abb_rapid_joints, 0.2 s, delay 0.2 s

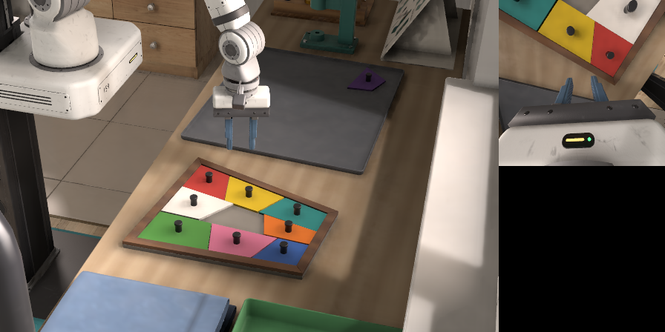R joints 17 35 117 -1 28 56, 510 -139 85, 0 -1 -100, -95 -31 0, 34. Torso joints 542. Base. Camera 894 -1499 984, -21 80 -56, 96 27 1
MoveAbsJ [17.0,35.2,116.6,-0.8,28.0,55.6], vmax, fine, tool0;
g_MoveTo 34.5;
Set_torso [542.1];
Set_base [0.0,0.0,0.0];

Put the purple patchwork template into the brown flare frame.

MoveAbsJ [2.2,37.6,111.5,0.6,30.9,65.7], vmax, fine, tool0;
